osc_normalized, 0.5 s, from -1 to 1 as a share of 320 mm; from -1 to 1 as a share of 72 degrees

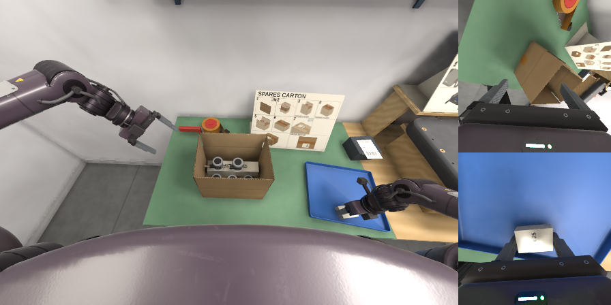R 263 -520 783, 0 0 -100, 12 -99 0, 69. L 463 239 1044, -2 -58 -82, 48 -72 50, 110. Base. Head 0 57. Camera 124 -1 1488, 54 0 -84, 0 -100 0

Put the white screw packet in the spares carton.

[0.005, 0.009, 0.118, -0.003, -0.002, 0.032, -0.08, 0.001, -0.001, 0.000, 0.000, 0.000, 0.000, -1.00, 0.000, 0.000, 0.000, 0.000, 0.000]
